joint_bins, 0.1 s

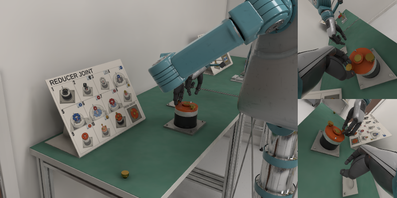R joints 92 14 -145 71 7 19 84, 491 -80 104, 0 0 -100, 25 97 0, 10, tips 16 29 124, 15 65 126, 7 43 74. L joints 45 36 -66 96 61 -51 -13, 439 94 120, -1 1 -100, -46 89 1, 24, tips 16 -27 124, 24 -66 125, 6 -67 125. Torso joints 469. Base. Camera -364 1022 589, 68 -64 -36, -68 -73 3

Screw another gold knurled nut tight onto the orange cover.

128 128 128 128 128 128 128 28 128 128 128 128 128 128 128 128 128 117 122 136 139 86 109 180 67 128 128 128 128 128 128 128 128 128 128 128 128 128
